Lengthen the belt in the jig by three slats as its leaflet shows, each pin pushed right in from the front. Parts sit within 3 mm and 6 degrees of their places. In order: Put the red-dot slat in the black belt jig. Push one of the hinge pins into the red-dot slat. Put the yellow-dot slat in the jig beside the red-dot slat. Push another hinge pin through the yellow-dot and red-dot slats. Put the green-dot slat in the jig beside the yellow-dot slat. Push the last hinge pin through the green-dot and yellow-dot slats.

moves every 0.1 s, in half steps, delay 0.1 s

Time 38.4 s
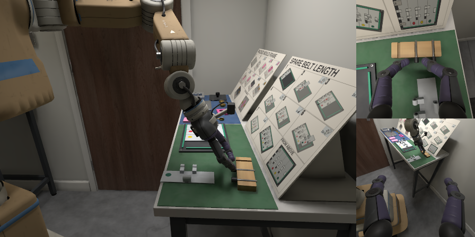C520 R433525301560546566575496434126t500426646i500574647e348508225 L527575379553584490481500402025t500521646i500479646e479480430

hold
L496510500498502500500
L496520498
L496520498
L496514500500500498500
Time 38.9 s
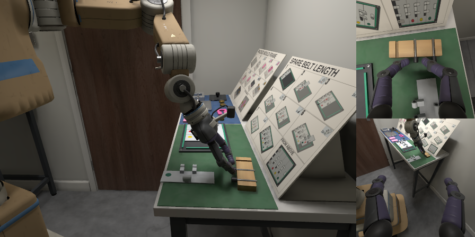C520 R433525301560546566575496434126t500426646i500574647e348508225 L526579378552585489480500402025t500521646i500479646e479482430

L498508502
L496506502
hold
hold
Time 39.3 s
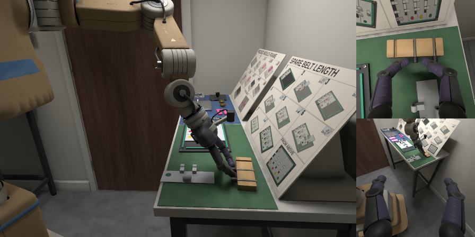C520 R433525301560545566575496434126t500426646i500574647e348508225 L526580378553584489480500402025t500521646i500479646e479483430

hold
Lt500496500i500504500
hold
Li500504500
Lt500496500i500504500
Li500504500
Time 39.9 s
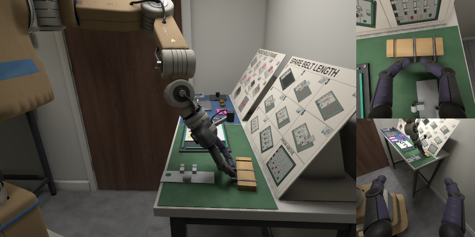C520 R433525301560545566575496434126t500426646i500574647e348508225 L526580378553584489480500402018t500517646i500483646e479483430

Lt500496500i500504500
Lt500496500i500504500
Lt500496500i500504500
Lt500501500i500501500
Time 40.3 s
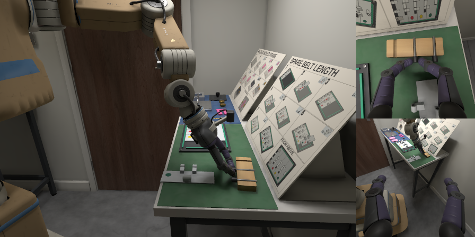C520 R433525301560545566575496434126t500426646i500574647e348508225 L526580378553584489480500402010t500513646i500487647e479483430

Lt500497498i500507497
Lt500493496i500513494
Lt500490496i500515493
L496488502
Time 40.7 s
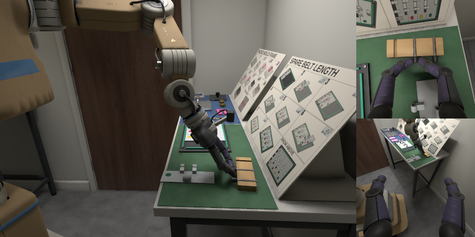C520 R433525301560546566575496434126t500426646i500574647e348508225 L526580378553584489480500402007t500512645i500488646e479483430

L496470502
L488464522
L472470552500498502500
L459482579500496504500
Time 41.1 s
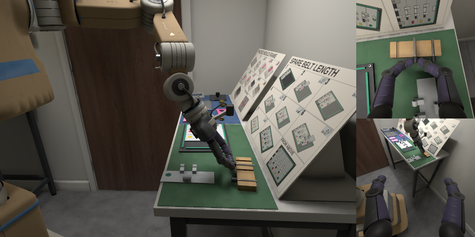C520 R434525301560545566575496434126t500426646i500574647e347508225 L525575381553584489480500402007t500512645i500489646e478479436

L454492592501494506500
L453498596e465514583
L451500596502496504500e459518583
L449500601503496506500e453508576
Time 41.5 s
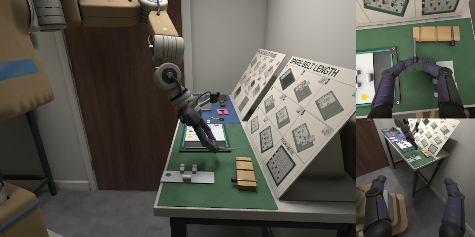C520 R433525302560545566575496434126t500426646i500574647e348508225 L516573400551586491483499401007t500512645i500489646e469480456

L451498598501496506500
L451500596500494504500
L451500594500494504500
L451500596502496504500
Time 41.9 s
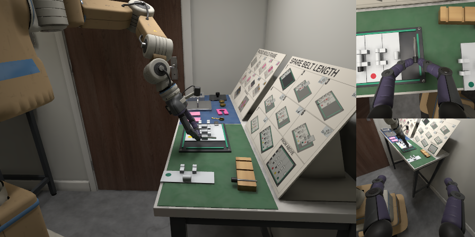C520 R434525302560545566575496434126t500426646i500574647e348508225 L505573421548587493487499401007t500512645i500489646e453480475

L453498596502496504500
L457504582500496504500
L467514562
L477522541500498502500
